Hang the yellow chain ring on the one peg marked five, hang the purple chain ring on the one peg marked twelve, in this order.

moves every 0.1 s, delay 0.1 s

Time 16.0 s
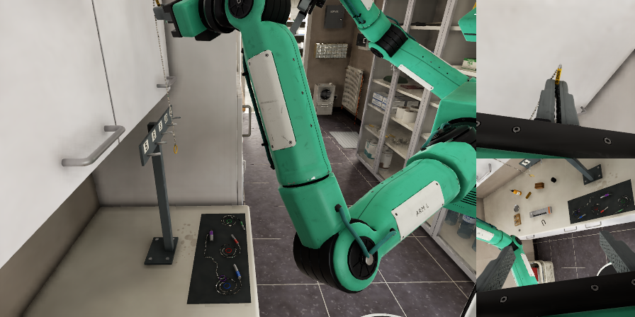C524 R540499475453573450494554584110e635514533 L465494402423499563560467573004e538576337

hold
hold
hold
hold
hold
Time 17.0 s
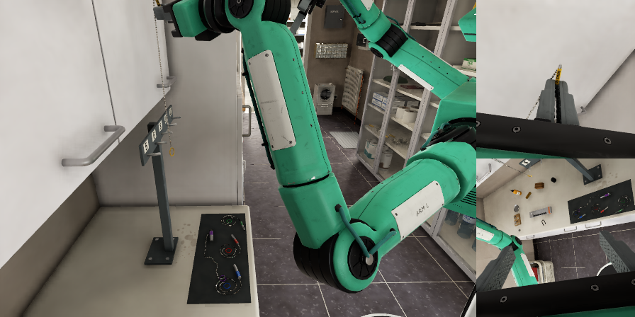C524 R540499475453573450494554584110e635514533 L465494402423499563560467573004e538576337

hold
hold
hold
hold
hold
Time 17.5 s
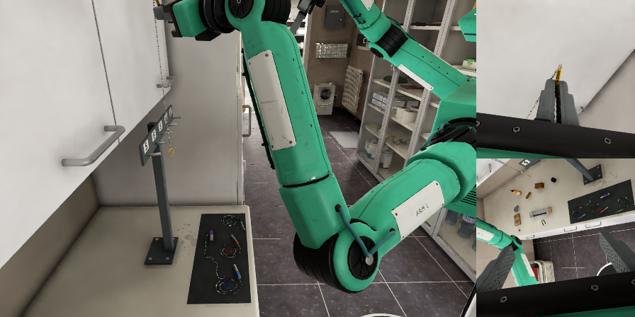C524 R540499475453573450494554584110e635514533 L465494402423499563560467573004e538576337

hold
hold
hold
hold
hold
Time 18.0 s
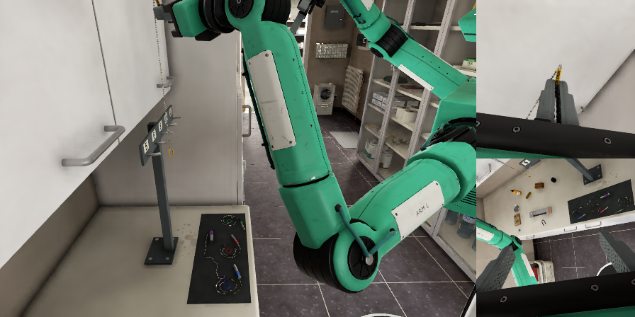C524 R540499475453573450494554584110e635514533 L465494402423499563560467573004e538576337

hold
hold
hold
hold
hold
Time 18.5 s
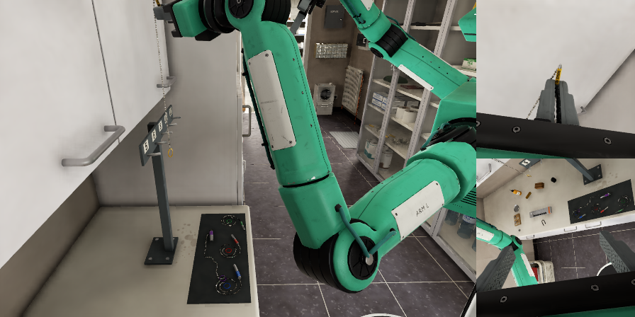C524 R540499475453573450494554584110e635514533 L465494402423499563560467573004e538576337

hold
hold
L498499504
L494501508e497498504
L493502506
L494501502
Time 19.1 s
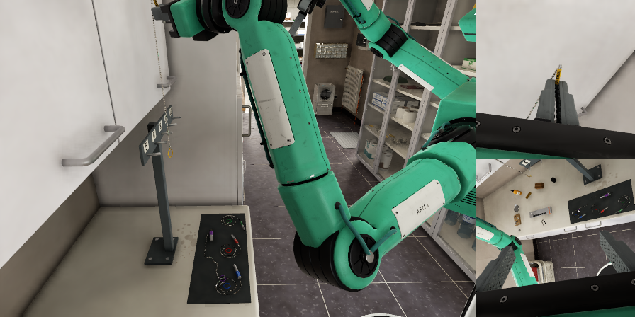C524 R540499474453573450494554584110e635514533 L464494403423499563560467573004e538576337

L496500499
L499499498
hold
L504499499
L505499500
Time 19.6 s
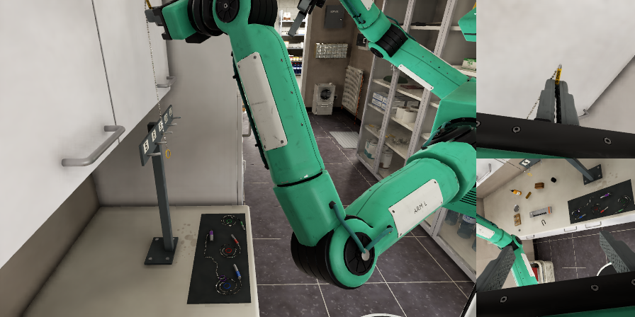C524 R540499474453573450494554584110e635514534 L461495404423499563560467573004e537576338

L505499500
hold
L504498500
hold
hold
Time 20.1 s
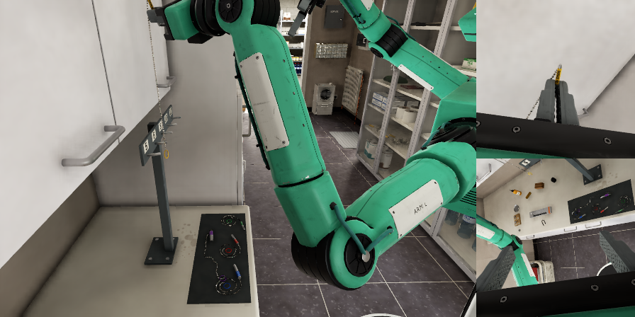C524 R540499475453573450494554584110e635514534 L462495404423499563560467573004e537576338

hold
hold
hold
hold
hold
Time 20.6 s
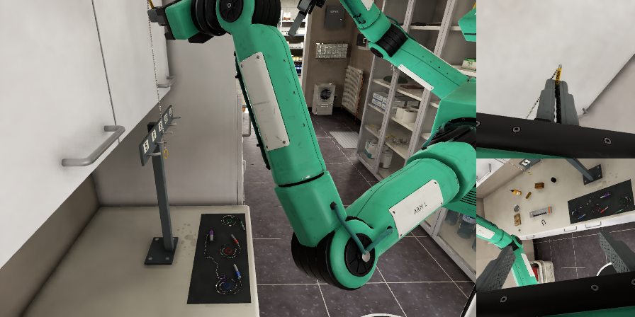C524 R540499475453573450494554584110e635514533 L462495404423499563560467573004e537576338

hold
hold
hold
hold
hold
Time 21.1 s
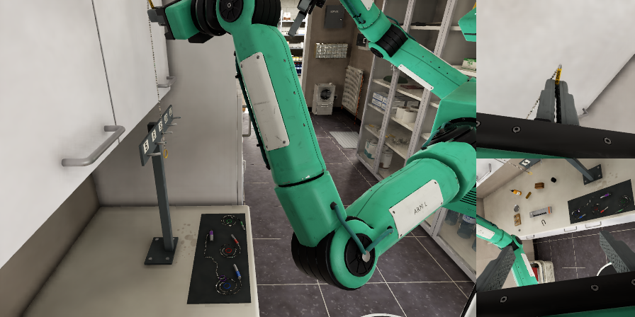C524 R540499475453573450494554584110e635514533 L462495404423499563560467573004e537576338

hold
hold
L496499499
L491499499
L491499499
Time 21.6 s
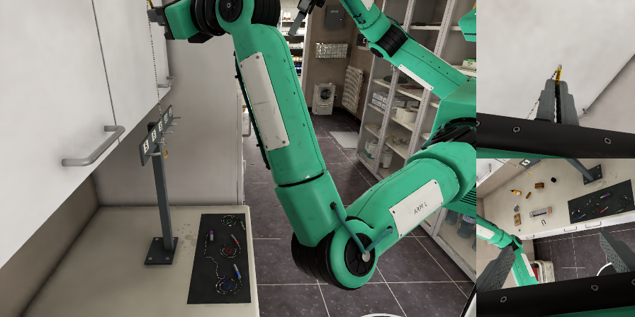C524 R540499475453573450494554584110e635514533 L461495403423499563560467573004e537576338

L495499499
L497499500
L498499500
L498499500
L498499500
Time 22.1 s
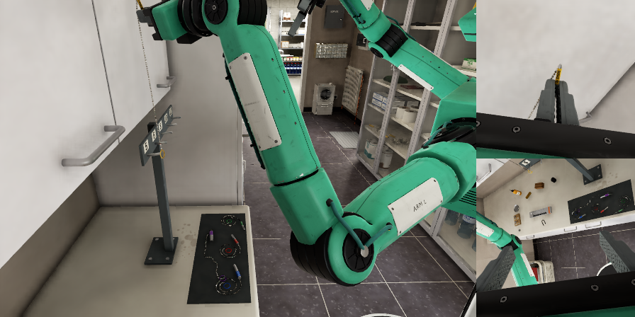C524 R540499475453573450494554584110e635514534 L457495403423499563560467573004e537575338

L498499500
L498499500
L498499500
L498499500
L498499500
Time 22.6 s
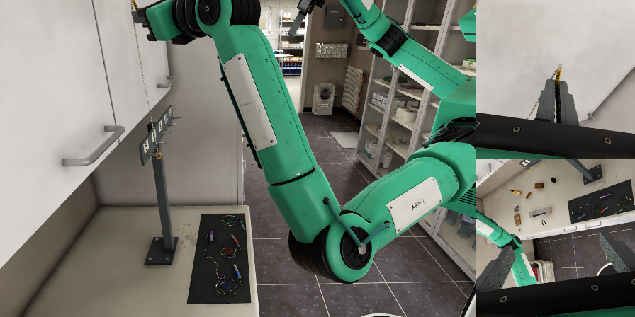C524 R540499475453573450494554584110e635514534 L455495403423499563560467573004e536574339

L499500500
hold
L503499500
L504499500
L505499500
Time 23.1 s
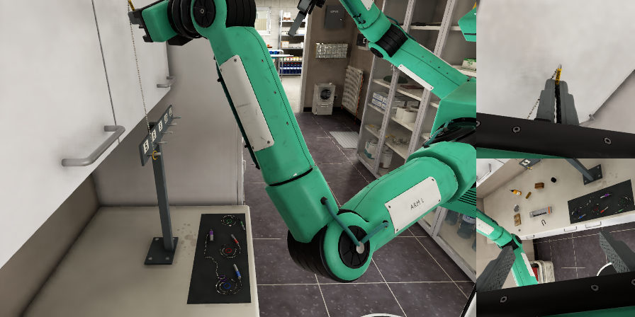C524 R540499475453573450494554584110e635514534 L453495403423499563560467573004e536574339

hold
L504498500
hold
hold
hold
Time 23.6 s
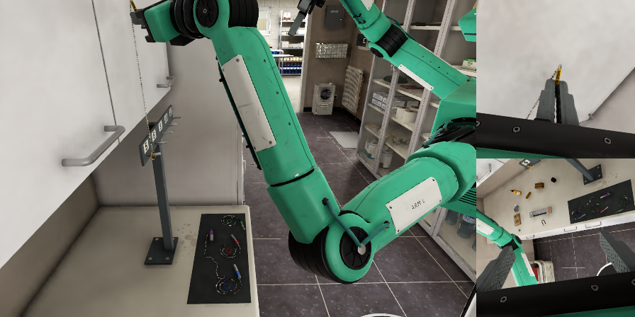C524 R540499475453573450494554584110e635514534 L454496403423499563560467573004e536575339

hold
hold
hold
hold
hold
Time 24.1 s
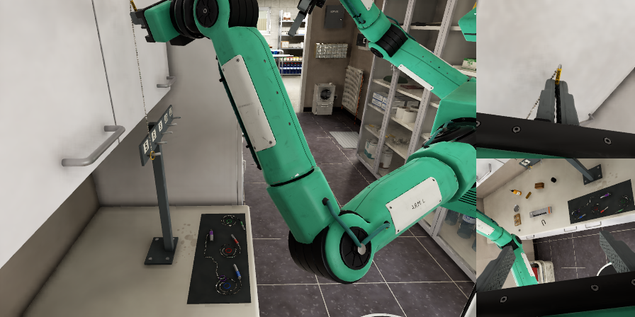C524 R540499475453573450494554584110e635514534 L454496403423499563560467573004e536575339

hold
hold
hold
hold
hold
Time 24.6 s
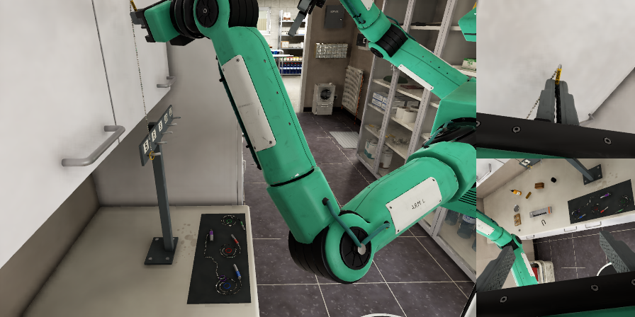C524 R540499475453573450494554584110e635514534 L454496403423499563560467573004e536575339

L503503499
L503507498
L504510494
L505511489
L506514485500500499500
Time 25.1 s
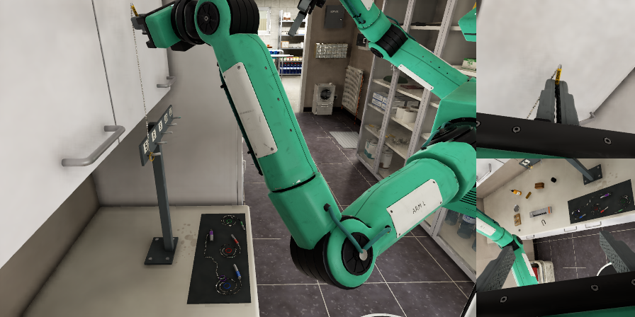C524 R540499475453573450494554584110e635514533 L455498402422499563560467573004e537577338

L507517484
L508524488500500497500
L509533492500500496500
L509541496501501494500
L510546500501501494500
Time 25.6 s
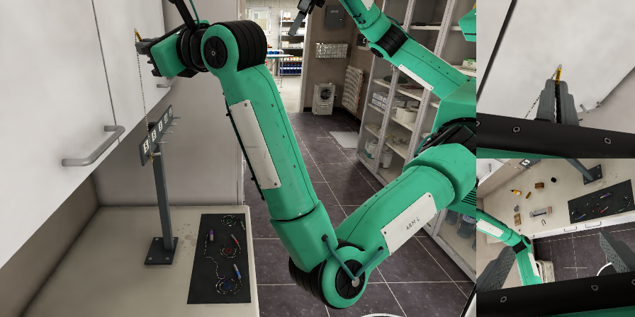C524 R540499474453573450494554584110e635514533 L457510395422501563559465573004e538592342

L510548501501501493500
L510549501501501493500
L511549501501502493500
L511548501501501493500
L511548501501501493500
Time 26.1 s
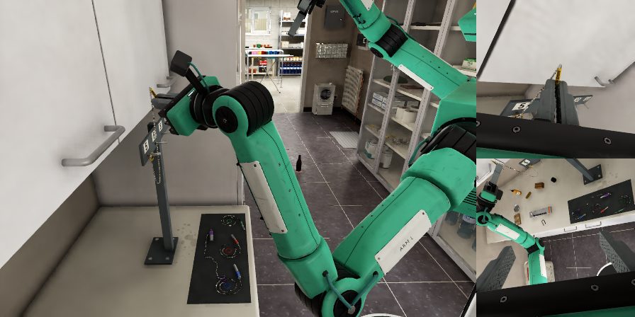C524 R540499475453573450494554584110e635514533 L462535395424508565556456571004e544613349

L511548501501501493500
L511549501500502493500
L510549500500502494500
L508551500500502496500
L506553500499502497500e528530512
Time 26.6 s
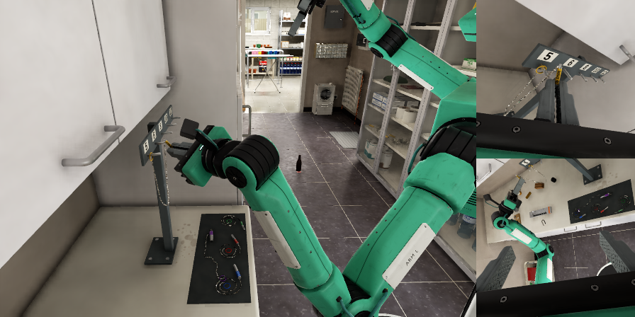C524 R540499475453573450494554584110e635514533 L466561395427516567552449569004e555630353

L503554500498502499500e528528512
L501554500498502500500e528525510
L498555501498502500500e526522509
L496555502497502500500e523518509
L493554503497502500500e519515510
